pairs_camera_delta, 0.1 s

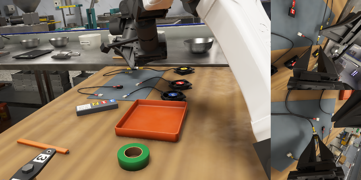R -8 -87 858, -22 92 -32, -18 -36 -91, 12. L 15 -98 790, 17 43 89, 2 -90 43, 24. Camera 275, -9 -93 -35

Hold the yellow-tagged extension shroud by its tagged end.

R: position x=+0 y=-1 z=-4 rotation rx=-1.8 ry=+0.0 rz=+0.2 grip=-10 | L: position x=+2 y=+5 z=+12 rotation rx=+0.5 ry=+0.5 rz=+0.7
